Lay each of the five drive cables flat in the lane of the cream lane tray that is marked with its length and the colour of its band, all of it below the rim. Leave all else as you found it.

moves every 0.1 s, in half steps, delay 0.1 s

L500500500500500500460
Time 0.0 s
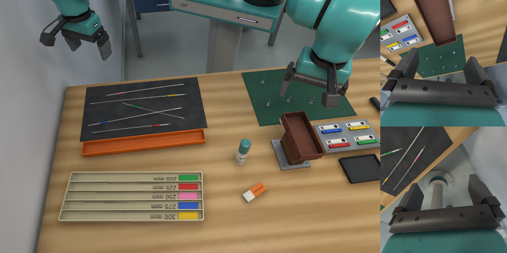C556 R430621398500600499408500538094 L568614346500600500407500538094

L483500511500506500460
L455500526500514500460
L429502541500520500460
L415504550500524500460
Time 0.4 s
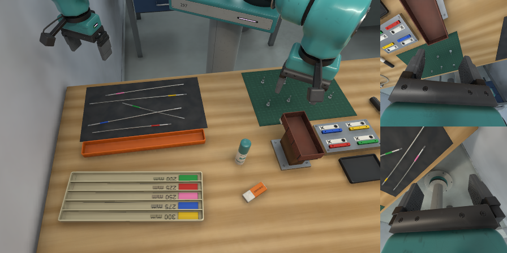C556 R430621398500600499408500538094 L559614352500600500411500546062

L409506555500526500467
L409508555500528500500
L406512554500528500500
L408514553500528500500
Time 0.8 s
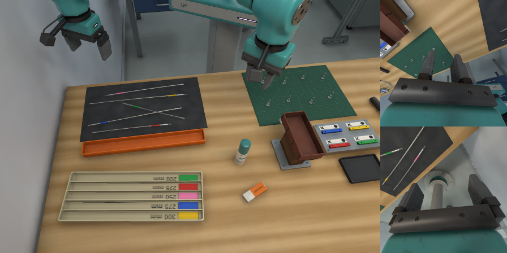C556 R430621398500600499408500538094 L538616364500600500423500564029

L409518555500528500500
L409520555501528502500
L412522552501528502500
L413526551500530500500
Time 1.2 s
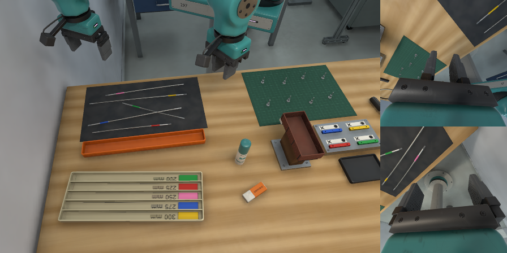C556 R430621398500600499408500538094 L518620376500600500439500579029

L415532550500532500500
L417538549500532500500
L424544546500534500500
L431550540501538502500
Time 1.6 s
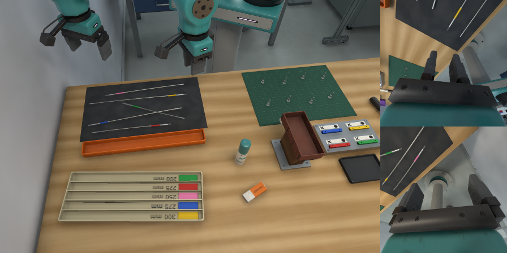C556 R430621398500600499408500538094 L500629386500600500460500592029

L445554533501536502500
L460554524500530500500
L476548514500520500500
L487540506
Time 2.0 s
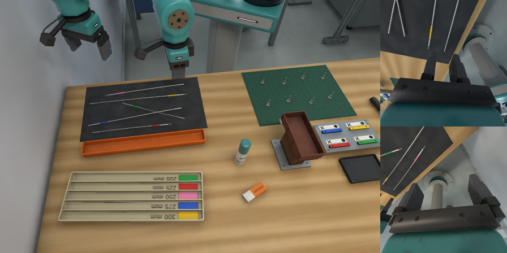C556 R430621398500600499408500538094 L490640392500600500482500598029

L496526502500502500500
hold
L500500500
hold
L500500500500500500488
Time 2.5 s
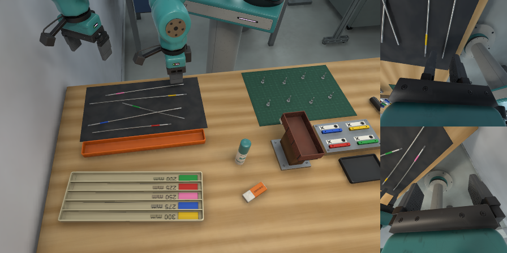C556 R430621398500600499408500538094 L490644392500600500483500599029

L500508500
L499522503
L499530503
L498532501
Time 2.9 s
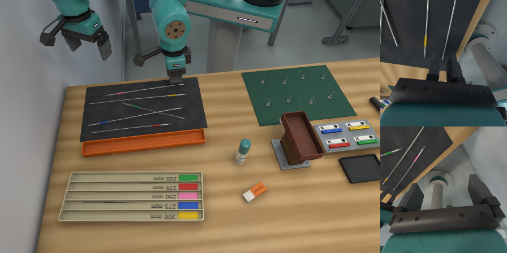C556 R430621398500600499408500538094 L490647392500600500483500599017

L500530500
L500524500
L500518500
L500512500
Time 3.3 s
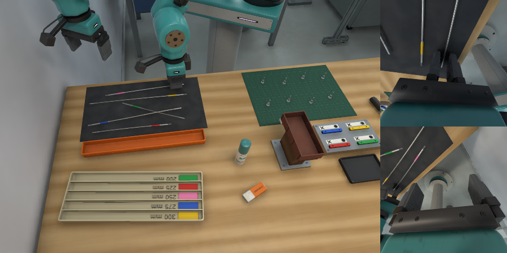C556 R430621398500600499408500538094 L490653392500600500483500599017

hold
L500508500500500500483
hold
L502508499
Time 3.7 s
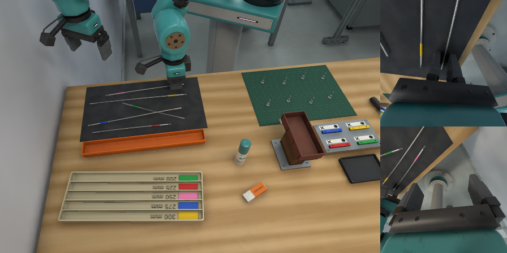C556 R430621398500600499408500538094 L489653393500600500483500599008

hold
hold
L502508499
hold
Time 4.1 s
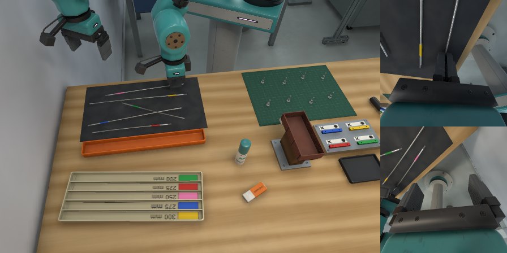C556 R430621398500600499408500538094 L489653393500600500483500599002

hold
L502486499
L502464499
L500442500
L500432500
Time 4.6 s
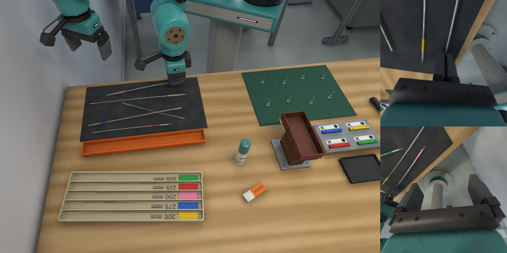C556 R430621398500600499408500538094 L490646392500600500483500599002

L501432493
L502436481497502499500
L504452449492502502500
L507468419487504502500
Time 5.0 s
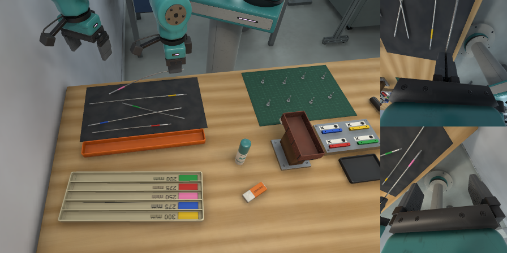C556 R430621398500600499408500539094 L490632387500600497484503599002

L510482402486506503500
L508488398486506503500
L509492395486506503500
L510494393483506502500
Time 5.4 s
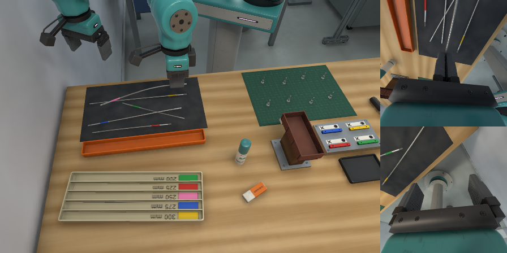C556 R430621398500600499408500538094 L492629365498599487488512599002

L509498395483506502500
L508500396483504502500
L510502397483504502500
L509502395483506502500
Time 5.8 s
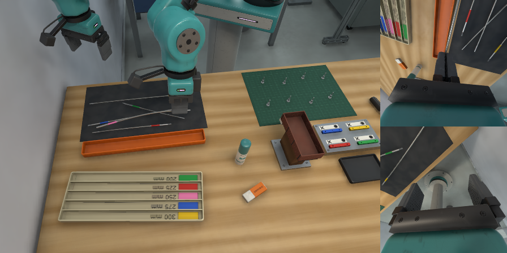C556 R430621398500600499408500538094 L495629342496597476492524597002

L508504394483506502500
L509508395483506502500
L509512395485506501500
L508514398485504501500
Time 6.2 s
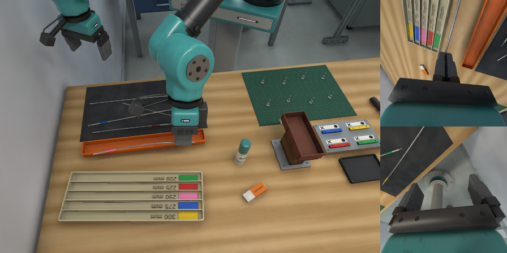C556 R430621398500600499408500538094 L497630319494594465496534594002

L507518410485504501500
L507522423487504500500
L504526445491502500500
L501526466494502501500
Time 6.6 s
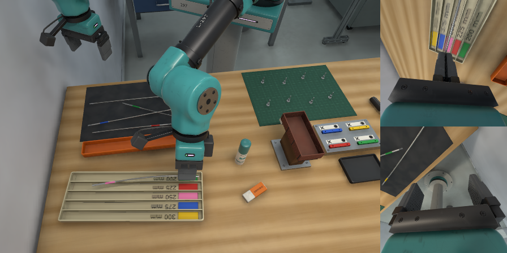C556 R430621398500600499408500538094 L499635303494590458499542591002

L499516485
hold
hold
hold
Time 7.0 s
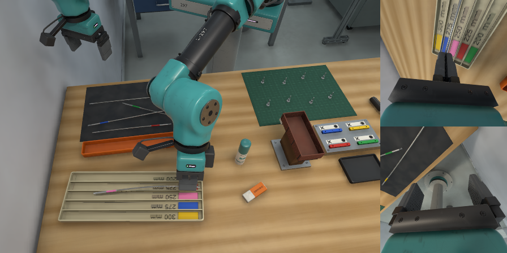C556 R430621398500600499408500538094 L499637301493590456499544590002

hold
hold
L498510501
L496520500
L496530500
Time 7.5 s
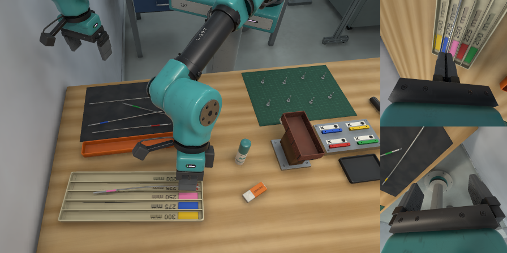C556 R430621398500600499408500538094 L499638301493590456499544590002

L497532499
L500532500
L500528500
L502520499
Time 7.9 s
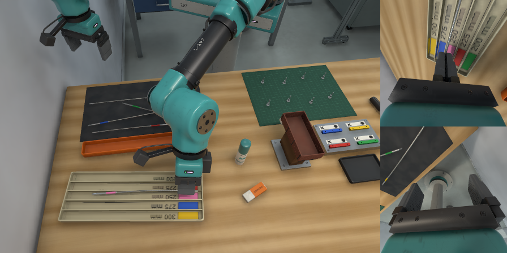C556 R430621398500600499408500538094 L498645301493590456499544590002

L502516499
hold
hold
hold
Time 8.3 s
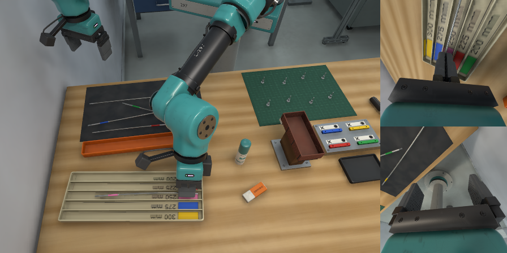C556 R430621398500600499408500538094 L498648301493590456499544590002

L498500501500500500510
L498500501500500500507
hold
hold
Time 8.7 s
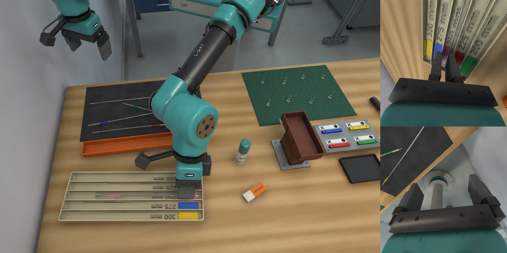C556 R430621398500600499408500538094 L498648301493590456499544590008

hold
hold
L501482515503498501500
L500466536507498501500
L497464568513496500500
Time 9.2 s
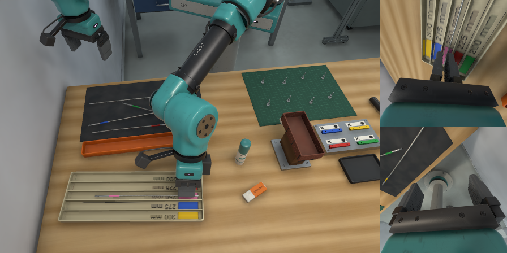C556 R430621398500600499408500538094 L498645303493590458498542591009

L495478596520492499521
L493482610521492498500
L495490614523492498500
L494496616524490499500
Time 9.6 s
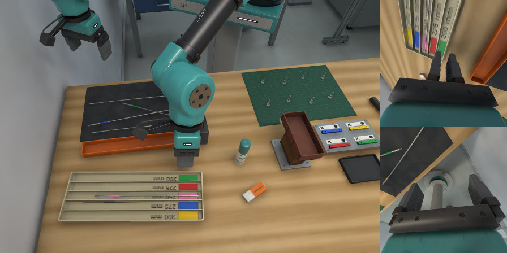C556 R430621398500600499408500538094 L497640324495595470494530595024

L496500615526490499500
L494504616525492497500
L495508614523492498500
L495512605521492498500
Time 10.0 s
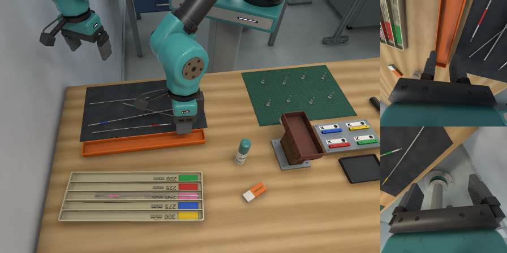C556 R430621398500600499408500538094 L496640349498599487487513598030

L494518589519492498500
L495522563514494497500
L497524539510496497500
L499516521
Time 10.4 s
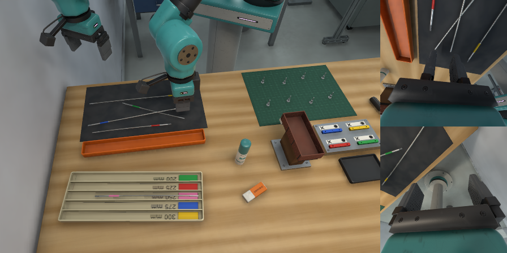C556 R430621398500600499408500538094 L495644366500600498482502598030

hold
hold
hold
L498516501500500500486
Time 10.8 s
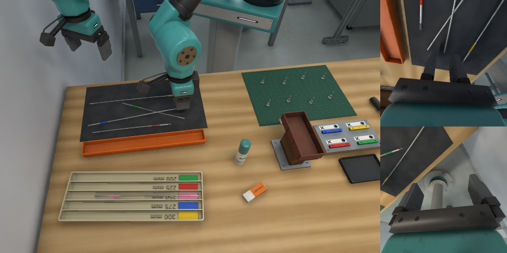C556 R430621398500600499408500538094 L495645368500600500482500598030

L499532503
L499536503
L500528500
L500518500
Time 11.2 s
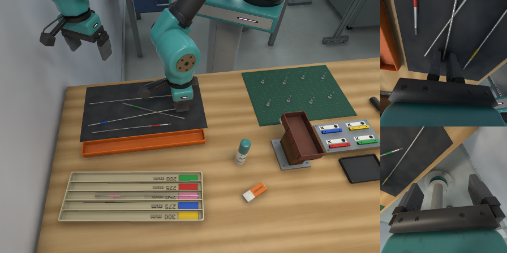C556 R430621398500600499408500538094 L495652368500600500482500598016

L500510500
hold
hold
L500506500500500500485
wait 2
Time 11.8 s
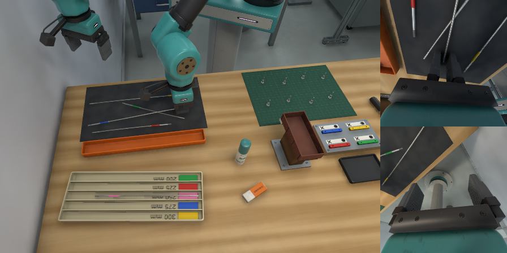C556 R430621398500600499408500538094 L494653369500600500482500598012

hold
hold
hold
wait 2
L503484496
